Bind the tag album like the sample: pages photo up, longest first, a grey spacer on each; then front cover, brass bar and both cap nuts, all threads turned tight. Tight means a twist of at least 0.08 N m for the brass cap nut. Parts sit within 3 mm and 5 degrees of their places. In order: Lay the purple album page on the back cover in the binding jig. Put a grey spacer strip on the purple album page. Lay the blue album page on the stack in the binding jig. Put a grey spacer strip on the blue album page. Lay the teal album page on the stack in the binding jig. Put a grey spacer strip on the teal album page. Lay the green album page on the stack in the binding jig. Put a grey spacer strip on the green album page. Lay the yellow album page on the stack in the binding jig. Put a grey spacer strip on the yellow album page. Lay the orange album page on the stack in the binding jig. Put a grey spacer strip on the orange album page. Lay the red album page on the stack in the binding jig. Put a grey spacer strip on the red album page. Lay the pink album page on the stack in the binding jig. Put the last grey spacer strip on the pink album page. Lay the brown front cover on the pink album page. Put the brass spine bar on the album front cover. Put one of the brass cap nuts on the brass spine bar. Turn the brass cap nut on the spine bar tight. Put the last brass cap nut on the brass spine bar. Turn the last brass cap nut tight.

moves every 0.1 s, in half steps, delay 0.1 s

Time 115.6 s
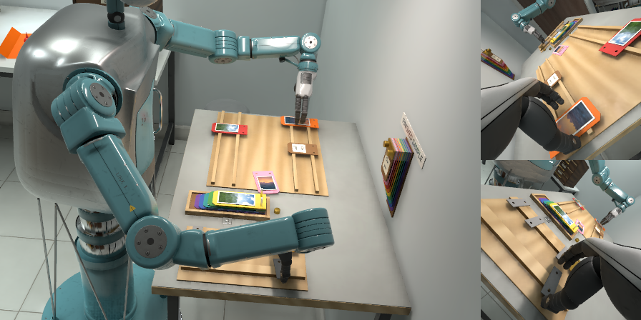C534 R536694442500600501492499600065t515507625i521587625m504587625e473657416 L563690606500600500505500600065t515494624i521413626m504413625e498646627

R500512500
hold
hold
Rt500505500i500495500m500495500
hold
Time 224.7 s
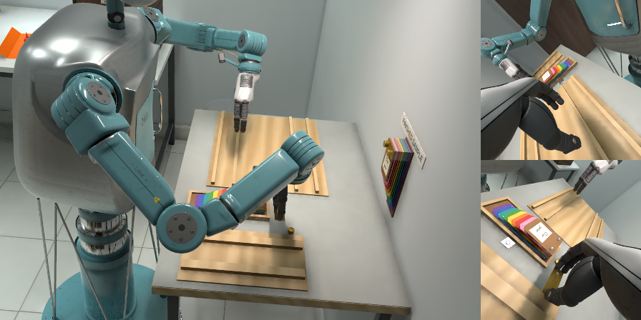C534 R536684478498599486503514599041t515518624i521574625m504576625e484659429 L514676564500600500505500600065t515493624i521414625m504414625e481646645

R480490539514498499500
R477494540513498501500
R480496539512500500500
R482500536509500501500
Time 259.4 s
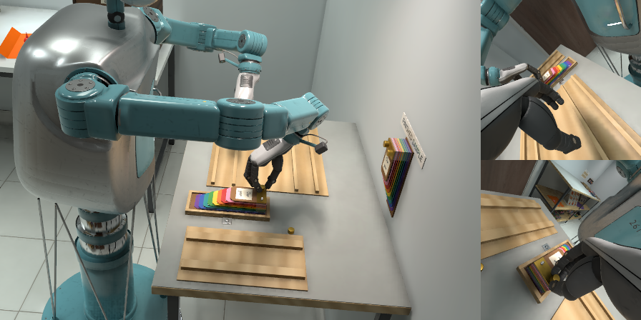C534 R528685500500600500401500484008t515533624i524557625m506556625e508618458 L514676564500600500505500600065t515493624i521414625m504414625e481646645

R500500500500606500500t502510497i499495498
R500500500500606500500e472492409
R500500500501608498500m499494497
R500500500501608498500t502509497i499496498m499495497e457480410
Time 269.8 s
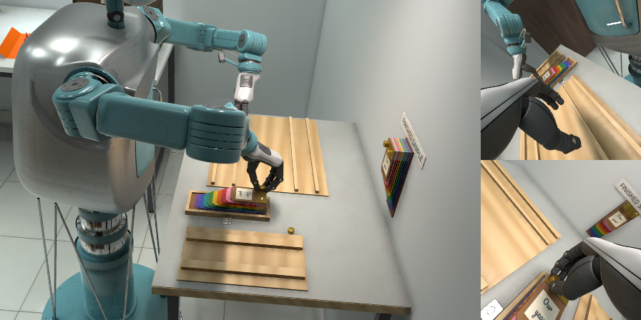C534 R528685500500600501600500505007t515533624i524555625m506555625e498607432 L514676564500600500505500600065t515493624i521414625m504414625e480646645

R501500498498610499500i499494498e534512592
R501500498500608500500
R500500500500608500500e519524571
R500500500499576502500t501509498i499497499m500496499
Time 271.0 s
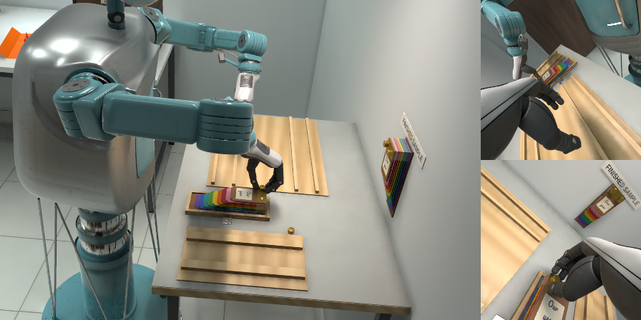C534 R528685500500600499600500500016t515529625i524560625m506560625e500606434 L514676564500600500505500600065t515493624i521414625m504414625e481646645

R500500500501392503500t500501500i500502500m501502500
R500498500502406501500e479448492 Le500498500
R504500500503442499500
R504498500501468498500
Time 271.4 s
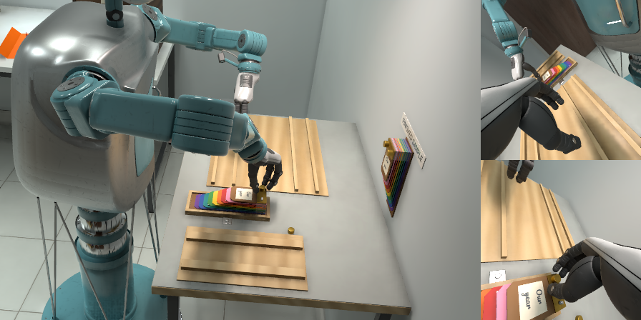C534 R527685500500600499572501570021t515528625i524564625m506564625e492598425 L514676564500600500505500600065t515493624i521414625m504414625e480646645

R500498500500478500500
R500500500499480502500
R500500500499482502500
R500500500499480502500e504472533
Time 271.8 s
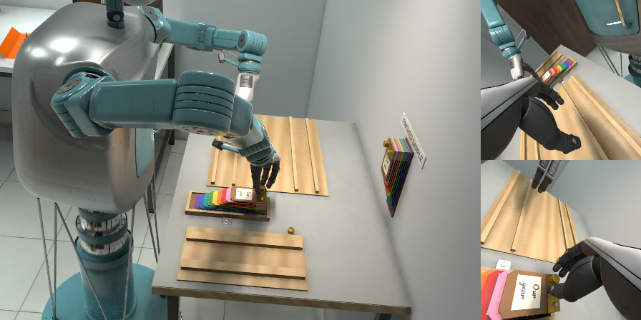C534 R528685500500600499556500583021t515528625i524564625m507565625e492591430 L514676564500600500505500600065t515493624i521414625m504414625e480646645

R501500498500480500500e501486514
R503500499501482498500e500506496
R502500501501480498500e500526477
R498500503500476500500
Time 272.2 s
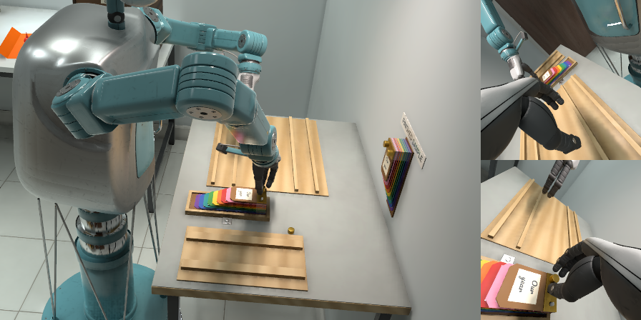C534 R528685500501600499544500590021t515528625i524564625m507565625e493588433 L514676564500600500506500600065t515493624i521414625m504414625e481646645

R499502502499460502500e498586443 Le501500498
R498502499499440502500
R499500497502428501500
R499500497500414500500e523572516
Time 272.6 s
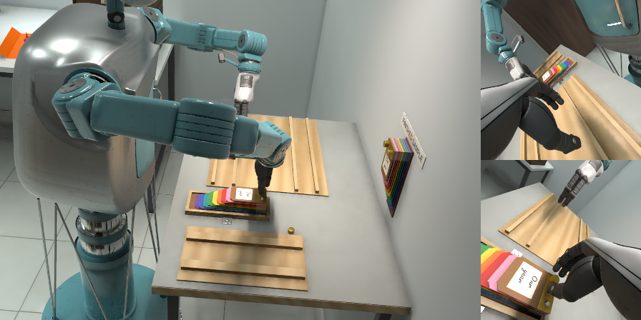C534 R528685501500600499516501599021t515528625i524564625m507565625e493604424 L514676564500600500505500600065t515493624i521414625m504414625e481646645

R498500499500400500500
R499500502500392500500e543534569
R499500502500390500500
R499500502500390500500e541514593
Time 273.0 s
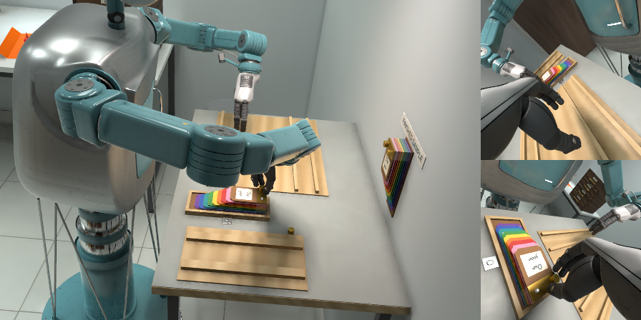C534 R528685500500600500448500586021t515528625i524564625m507565625e499617431 L514676564500600500505500600065t515493624i521414625m504414625e481646645

R498502499498392499500
R499502497498392499500e525500591
R499500497497390498500
R501500498498390496500e512490574
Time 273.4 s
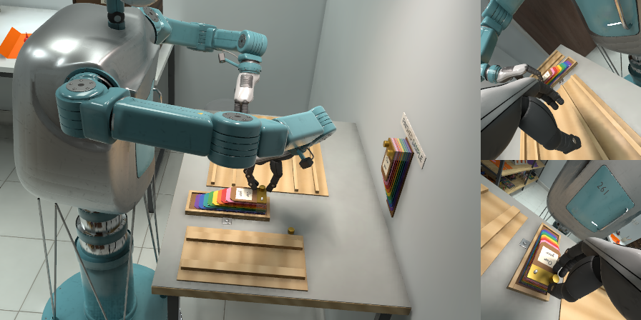C534 R528685500499600501402499522021t515528625i524564625m507565625e506619450 L514676564500600500506500600065t515493624i521414625m504414625e481646645

R501500498498392496500t500503500i500499501m500497500
R502500497497392498500t500506500i500496501m500495500e504480549
R501500498498396499500m500495500
R502498501498432499500t500505500i500493500m500495500
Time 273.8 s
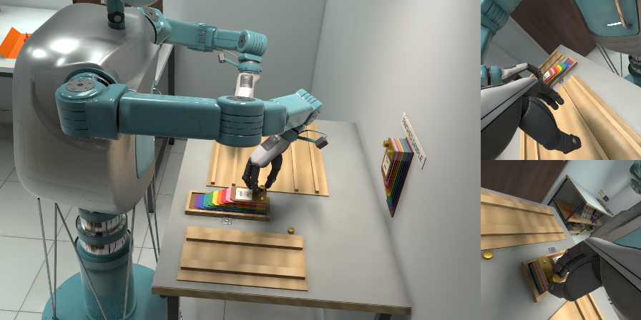C534 R528685500500600500417500445017t515531625i524563626m507562625e508617463 L514676564500600500506500600065t515493624i521414625m504414625e481646645

R500500500498474499500t500500499i500493500m500495500
Ri500493500m500495500
Rt500505499i499497499m500499499
Rt501513497i499496498m499497498
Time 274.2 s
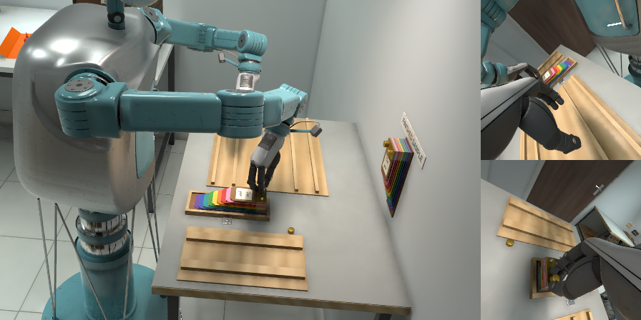C534 R528685500500600499437500422010t515532624i524557627m507557626e508615465 L514676564500600500506500600065t515493624i521414625m504414625e481646645

Rt502519495i498495497m499495497
R500500500500508500500t502518494i498493497m499494497
R500500500500544500500i498491497m500493497e498504492
R500500500502584501500i498490496
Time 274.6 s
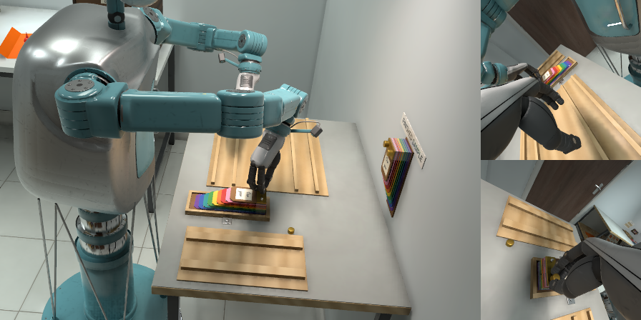C534 R528685500501600499435500424007t515535624i524558626m506557625e508616465 L514676564500600500505500600065t515493624i521414625m504414625e481646645

R500500500502604501500t502515495
R500500500500608500500e495512449
R500500500500606500500
R499498502500606500500e486500425
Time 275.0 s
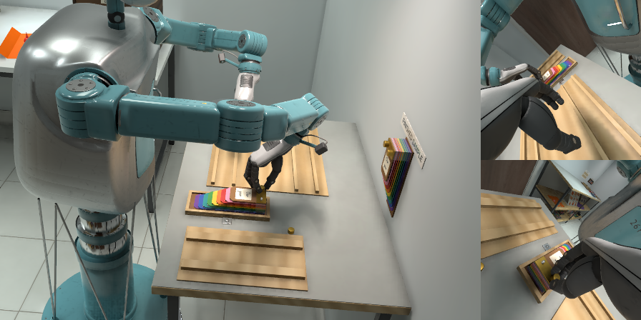C534 R528685500500600500401500483006t514535624i524557626m506557625e508619458 L514676564500600500505500600065t515493624i521414625m504414625e481646645

R500500500500606500500
R500500500500608500500e472492409
R500500500500608500500
R500500500501606498500e460478414
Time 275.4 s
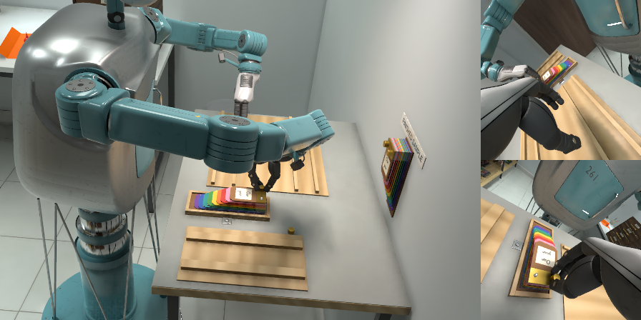C534 R528685500500600499419501559006t514535624i524557625m506557625e503618440 L514676564500600500505500600065t515493624i521414625m504414625e481646645

R502500501501606498500
R502500501503606499500
R503500502503592499500e470452464
R503500502502578501500
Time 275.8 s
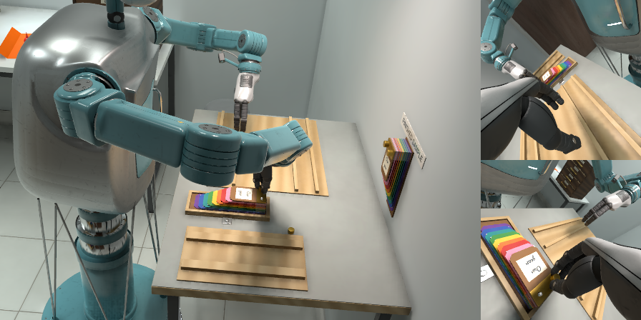C534 R528685500501600499485501599006t514535624i524556625m506557625e494613424 L514676564500600500505500600065t515493624i521414625m504414625e481646645

R502500504500570500500e493410524 Le501500498
R502500504501552498500
R503500502503532499500t505516495
R503500502502522501500e504448544
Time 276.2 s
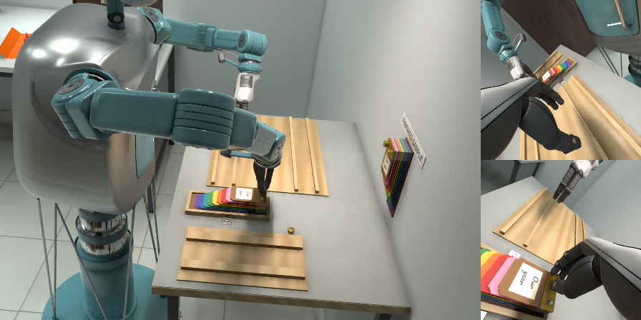C534 R528685500501600499534501594007t513535624i524556625m506557625e492596427 L514676564500600500506500600065t515493624i521414625m504414625e481646645

R502500501500518500500e502452540
R500500500499518502500e502478524
R501500503500520500500e499502495
R501500503500520500500
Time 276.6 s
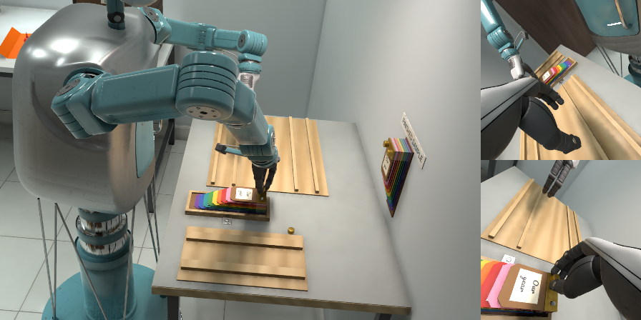C534 R528685500500600499547501588007t514535624i524556625m506556625e493587434 L514676564500600500505500600065t515493624i521414625m504414625e481646645

R501500503500520500500
R502500501500520500500
R502500501501520498500
R502500501501524498500
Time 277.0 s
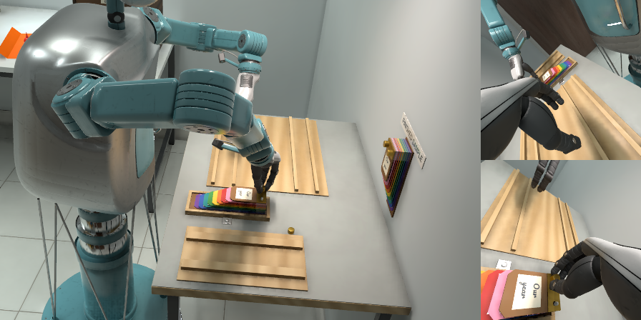C534 R528685500500600499560501580007t514535624i524556625m506556625e492593428 L514676564500600500506500600065t515493624i521414625m504414625e481646645

R502502501500552500500
R502500501500586500500
R502500501501606498500e532546528
R503500502501610498500
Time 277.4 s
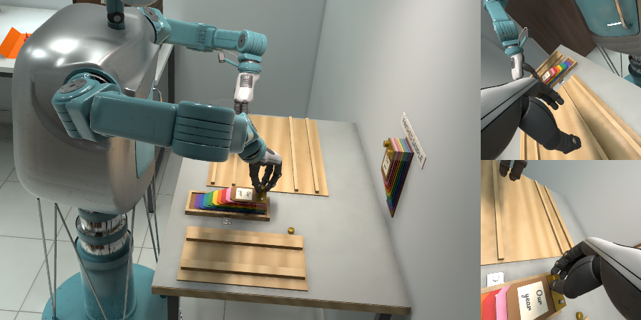C534 R528685500500600499586501552007t514535624i524556625m506556625e493604424 L514676564500600500505500600065t515493624i521414625m504414625e481646645

R503500499500608500500e546520580
R503500499498608499500
R503500499498608499500e538516597
R500500500498600499500t504514496i498494498m499495497
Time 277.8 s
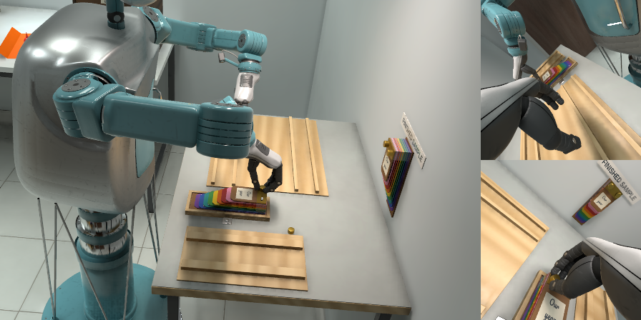C534 R528685500500600500597500475007t514534624i524556625m506556625e502609439 L514676564500600500505500600065t515493624i521414625m504414625e481646645

R500500500498530499500t503505499i499498500m500498499e509498528
R501500498497446501500t502500500i500501500m500501500
R501500498499404502500t501499500i501502500e472472426
R501500498499394502500t500499500i500502500m500502500
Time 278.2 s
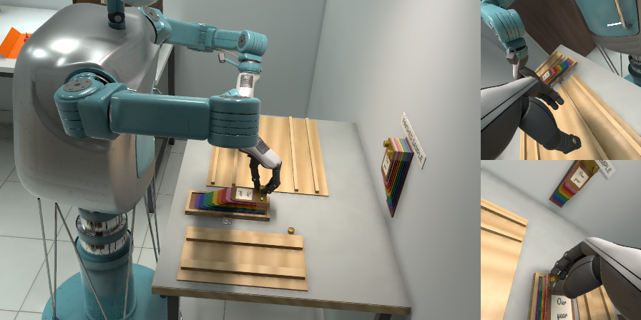C534 R528685500500600500589500455009t514533625i524556626m506557625e504609444 L514676564500600500506500600065t515493624i521414625m504414625e481646645

R500502500500392500500t500499500i500503500m500502500e455480414
R500500500500390500500t500496499i500506500m500506500
R500500500499390502500t500496499i500507500m500506500e460472446
R500500500499396502500t500498499e471450478
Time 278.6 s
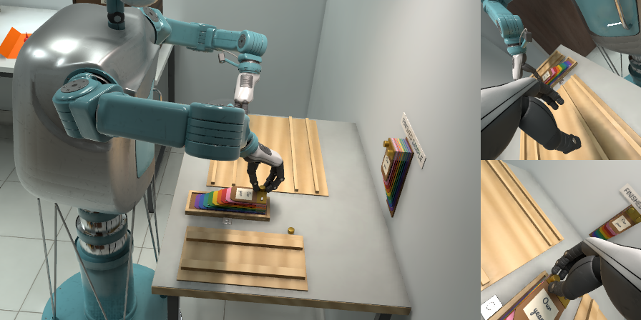C534 R528685500500600500595500531015t514530625i524560625m506560625e496605428 L514676564500600500505500600065t515493624i521414625m504414625e481646645

R500500500502424501500 L501500498
R502496501503458499500t501501500 L498500496499500497500
R500500500503476499500 L497502494
R502500501500480500500 L499500495499500497500
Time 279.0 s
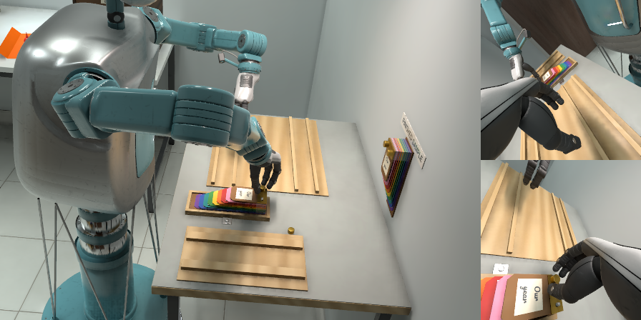C534 R528685500500600499564501577022t515528624i524565625m506565625e492596426 L514676563501600500506500600065t515493624i521414625m504414625e481646645

R500500500500480500500 L499500495
R498500499499480502500e504460537 L498500496501500498500
R501500498500480500500e504470533 L499502495499500497500
R505500499499482497500e502488513 L499502495499500497500
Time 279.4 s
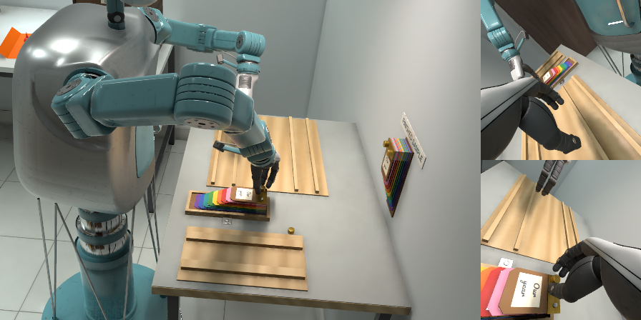C534 R528686500500600500551501586021t515529624i524565625m506565625e492589432 L513676562502600500505500600065t515493624i521414625m504414625e481647645

R503500499500482500500e502516489 L499500495499500497500
R499500502499480502500 L499500495
R498500503500470500500e496566447 L498500487500500496500
R497500501500450500500 L493502473501500494500
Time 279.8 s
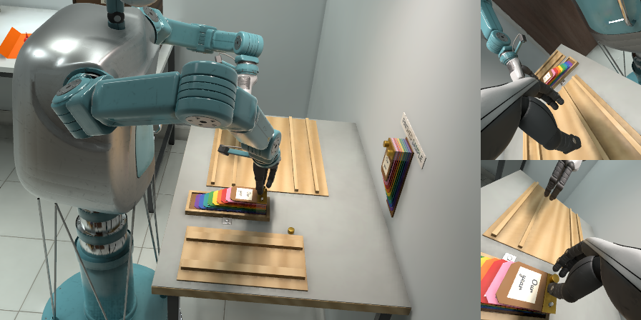C534 R528685501500600499539501592021t515529624i524565625m506565625e493591430 L513676561504600499505500600065t515493624i521414625m504414625e481647644

R498500499500434500500e503604463 L490504462501500491500
R499500497500420500500e514580496 L488508449499500490500
R500500500500406500500 L483508430497500489500
R500500500500396500500e538544554 L478508415498500487500
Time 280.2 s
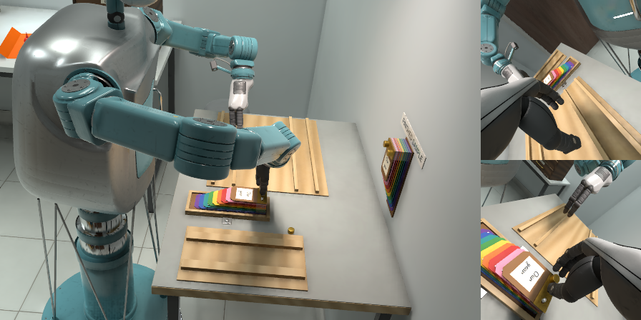C534 R528685500500600499494501600021t515529624i524565625m506565625e494611423 L511677553510599500505500600065t515493624i521414625m504414625e484650640

R498502499500392500500 L479510409501500487500
R497500501500392500500e544518588 L479510409499500486500
R498502499498392499500 L477510408498500487500
R500500500498392499500e531504594 L476510410498500487500
